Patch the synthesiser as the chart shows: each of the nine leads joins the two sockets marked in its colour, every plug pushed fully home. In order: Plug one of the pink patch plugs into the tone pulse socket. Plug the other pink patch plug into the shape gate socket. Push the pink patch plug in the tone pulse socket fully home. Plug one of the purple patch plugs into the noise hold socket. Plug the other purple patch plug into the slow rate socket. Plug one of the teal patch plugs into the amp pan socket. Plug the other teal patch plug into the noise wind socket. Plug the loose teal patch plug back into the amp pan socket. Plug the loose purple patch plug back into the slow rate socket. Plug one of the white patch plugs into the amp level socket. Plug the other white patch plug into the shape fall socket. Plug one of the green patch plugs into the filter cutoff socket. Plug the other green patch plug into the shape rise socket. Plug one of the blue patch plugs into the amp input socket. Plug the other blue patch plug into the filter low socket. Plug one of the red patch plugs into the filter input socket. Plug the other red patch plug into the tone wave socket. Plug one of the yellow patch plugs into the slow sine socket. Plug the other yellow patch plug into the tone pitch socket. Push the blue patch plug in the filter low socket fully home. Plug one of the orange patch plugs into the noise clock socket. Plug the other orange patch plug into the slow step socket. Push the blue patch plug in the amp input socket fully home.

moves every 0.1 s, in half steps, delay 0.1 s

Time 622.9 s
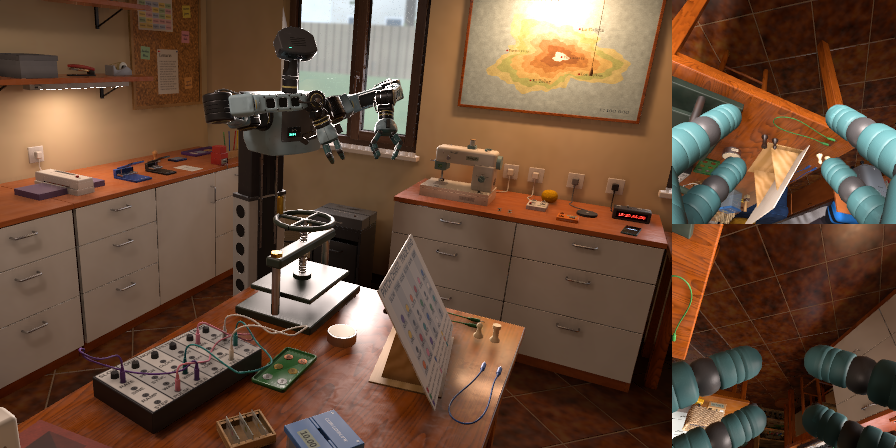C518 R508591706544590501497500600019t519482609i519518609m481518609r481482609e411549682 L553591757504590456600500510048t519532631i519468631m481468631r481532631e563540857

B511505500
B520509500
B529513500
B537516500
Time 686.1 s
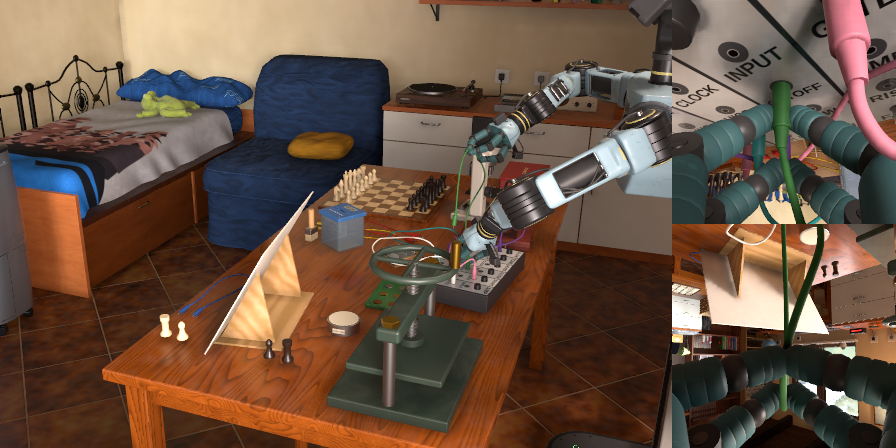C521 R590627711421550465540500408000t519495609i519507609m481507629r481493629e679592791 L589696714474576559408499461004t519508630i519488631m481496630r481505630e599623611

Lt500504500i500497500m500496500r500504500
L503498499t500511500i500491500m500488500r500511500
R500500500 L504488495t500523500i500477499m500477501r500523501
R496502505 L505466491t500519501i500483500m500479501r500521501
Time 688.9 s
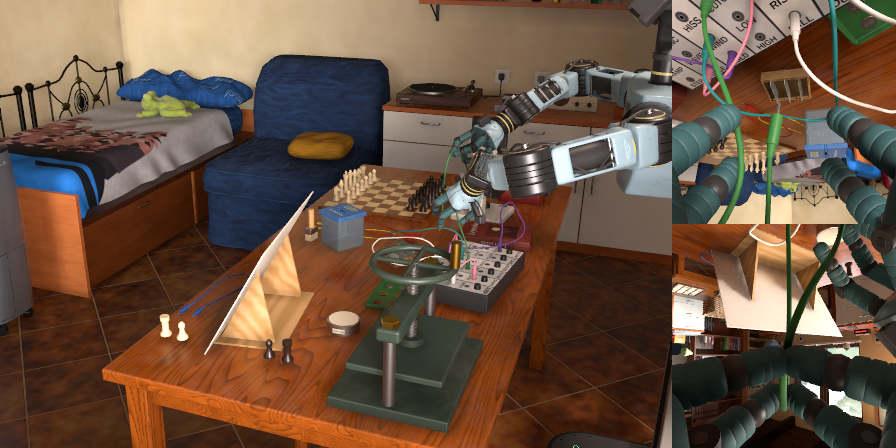C521 R581630719421550465540500408000t519495609i519507609m481507629r481493629e680592791 L575663700474577559408499460048t518532631i519468631m481467632r481532631e596601594

hold
hold
L505508515494500511500t500493500i500507500m500506499r500495500
L506514530486500520500t500490500i500510500
L502514546485500524500t500495501i500505500r500495500
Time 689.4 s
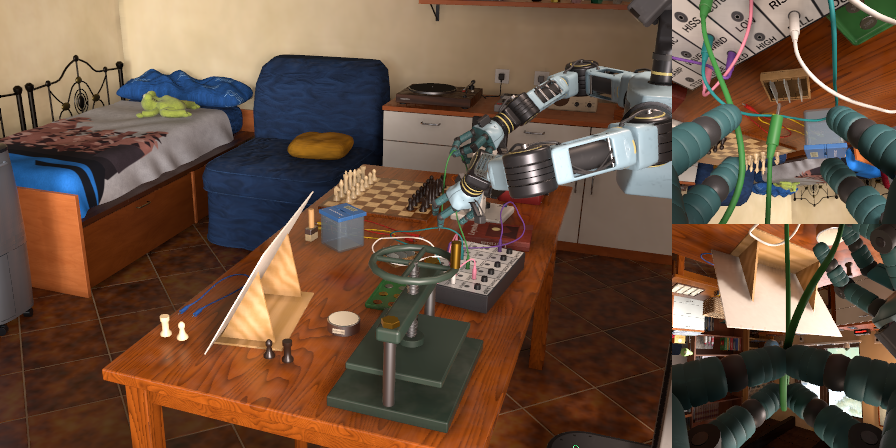C521 R581630719421550465540500408000t519495609i519507609m481507629r481493629e680592791 L575663701473577558408498460046t518531631i519469631m481469631r481531631e595601595

L495510552489500519500t500496500i500505500m500505500r500495500
L488506555i500503500m500504500r500495500
L484502554i500503500m500504500r500496500
L482498547t500494498i500509497m500508498r500491497e494498555
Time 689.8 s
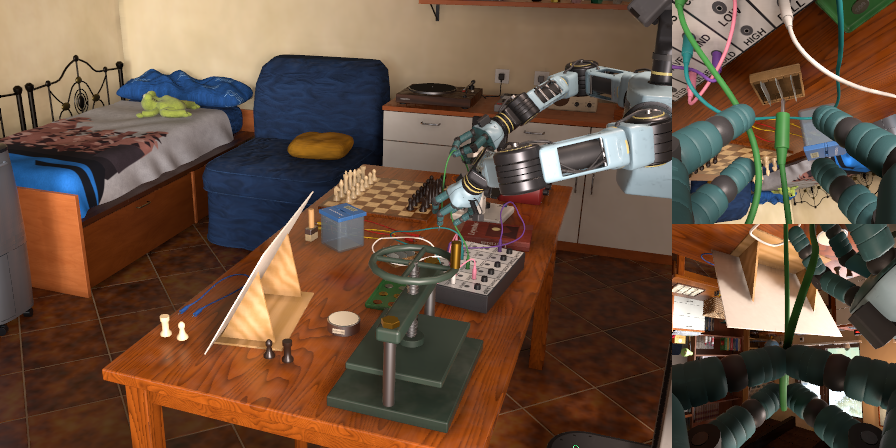C521 R581630719421550465540500408000t519495609i519507609m481507629r481493629e680592791 L574666709465577552409485461031t518523631i519476631m481475631r481525631e593604606

L487496536t500499500i500501500m500502500r500499500
L492496522
hold
hold
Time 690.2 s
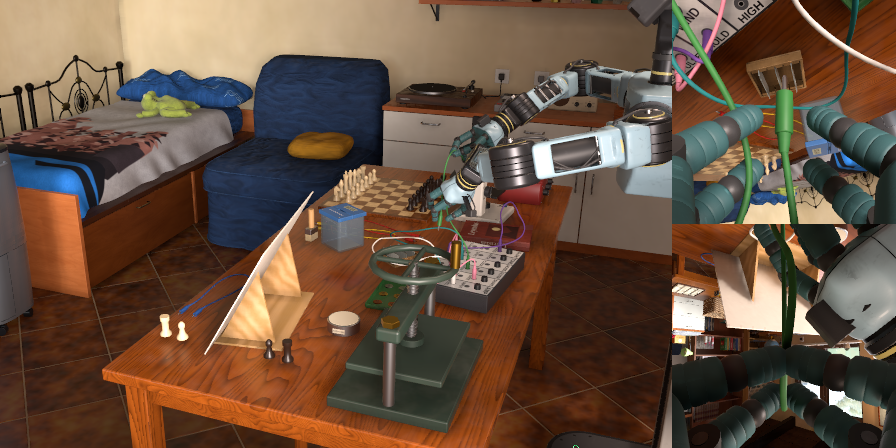C521 R581630719421550465540500408000t519495609i519507609m481507629r481493629e680592791 L571666716464577552409485461025t518521631i519480631m481479630r481521631e592603613

hold
hold
hold
L499500504
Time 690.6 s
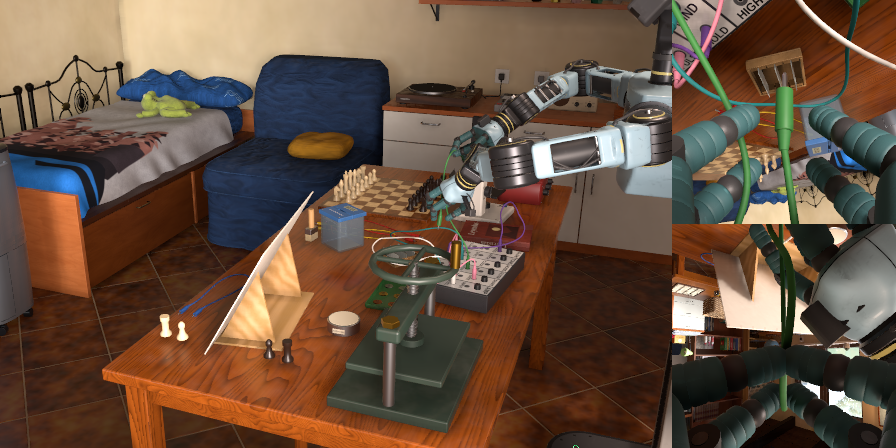C521 R581630719421550465540500408000t519495609i519507609m481507629r481493629e680592791 L571666716464577552409485461027t518522631i519478631m481478631r481522631e592603613

L495500507
L495500507
L499500504
hold
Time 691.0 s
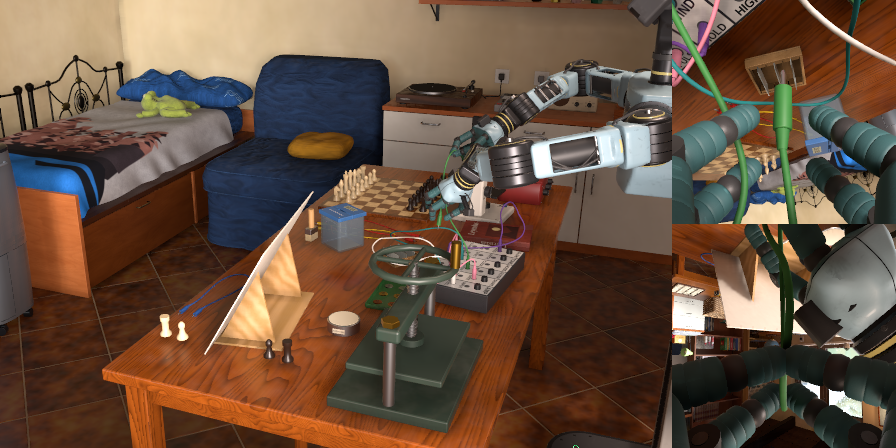C521 R581630719421550465540500408000t519495609i519507609m481507629r481493629e680592791 L570666718464577552409485461027t518522631i519478631m481478631r481522631e592604614

hold
hold
Lt500495500i500505500m500504500r500495500
hold
Lt500495500i500505500m500504500r500495500
